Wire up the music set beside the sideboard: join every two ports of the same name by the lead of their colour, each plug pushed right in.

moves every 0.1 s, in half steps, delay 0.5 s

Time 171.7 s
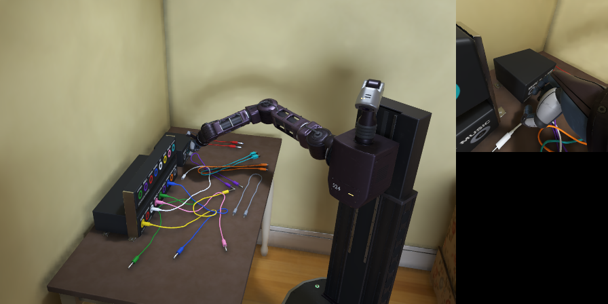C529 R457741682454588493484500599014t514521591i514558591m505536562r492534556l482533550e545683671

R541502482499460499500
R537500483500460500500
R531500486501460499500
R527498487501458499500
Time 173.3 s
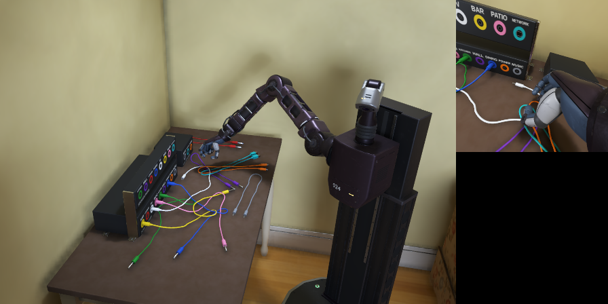C529 R481741672484589458406499535014t514521591i514558591m505536562r492534556l482533550e554655668

R530508485500460500500
R530508485500460500500
R528508483500458500500
R528510483500458500500
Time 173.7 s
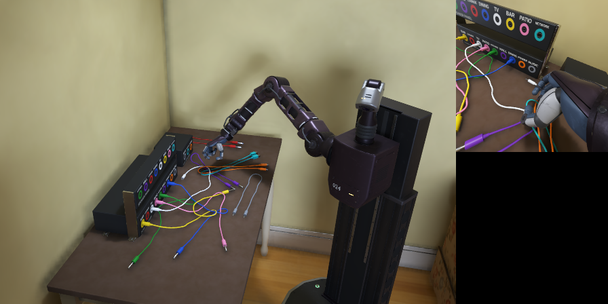C529 R486742669496589455400500508014t514521591i514558591m505536562r492534556l482533550e551655666

R528512483500460500500
R530512485501460501500
R531514483501460501500
R530514485500460500500
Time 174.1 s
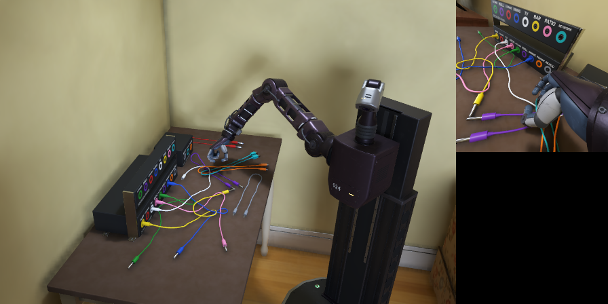C529 R492744667508589456402500481014t514521591i514558591m505536562r492534556l482533550e549657667

R527512485501462499500
R523510486501470499500
R516506490500478500500
R510504493
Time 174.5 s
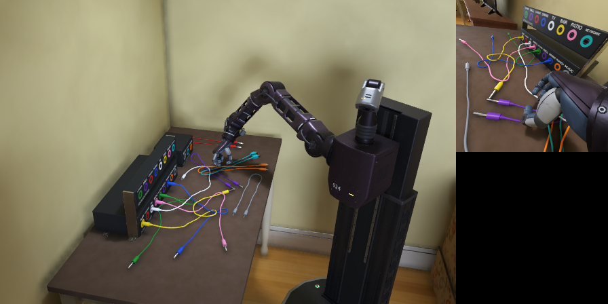C529 R499746664520590460411499455014t514521591i514558591m505536562r492534556l482533550e547660667

R504500496500496500500
hold
hold
hold
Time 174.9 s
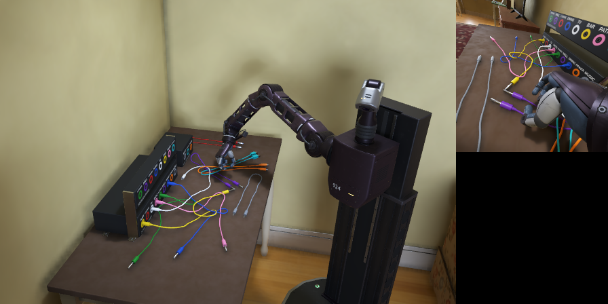C529 R504748662528590467424500435014t514521591i514558591m505536562r492534556l482533550e545663667

hold
hold
R500500497
R499500496
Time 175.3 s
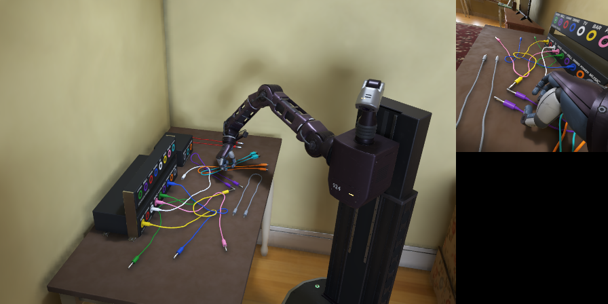C529 R504749662529590467426500433014t514521591i514558591m505536562r492534556l482533550e545663667

hold
hold
hold
hold
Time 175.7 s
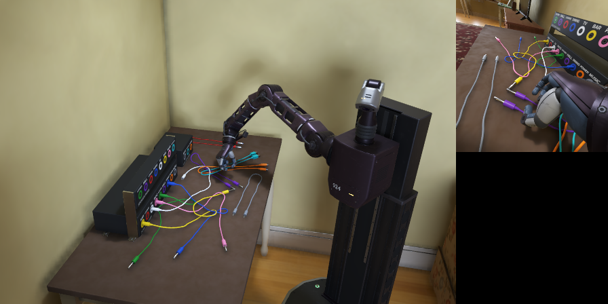C529 R504749662529590467426500433014t514521591i514558591m505536562r492534556l482533550e545663667

hold
R511510489
R524522479
R534534469500502500500
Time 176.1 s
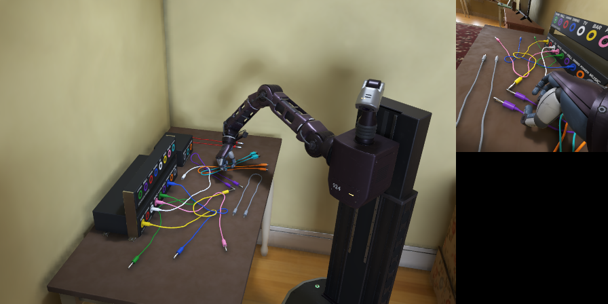C529 R504749661529590467426500433014t514521591i514558591m505536562r492534556l482533550e545663667

R536540468
R528544472501502501500
R520544480
R510540490
